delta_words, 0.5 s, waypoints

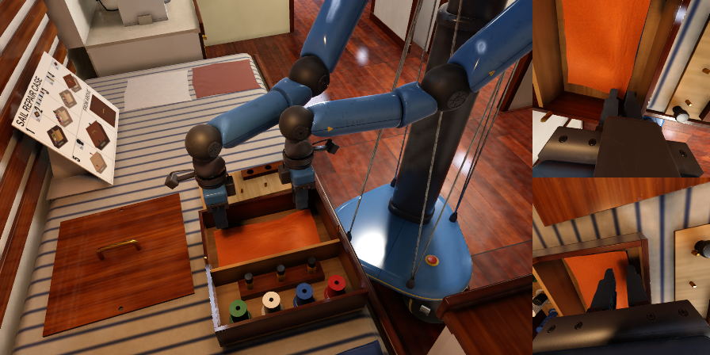R -155 680 559, 1 100 -7, -24 7 97, 20. L 40 680 606, 3 100 -8, -24 8 97, 14. Base. Camera 1484, -5 70 71, 100 7 0

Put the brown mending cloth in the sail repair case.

R right 18 up 44 near 35 tipaway 4 tipleft 1 open 21 L right 18 up 44 near 35 tipaway 3 tipleft 1 open 27
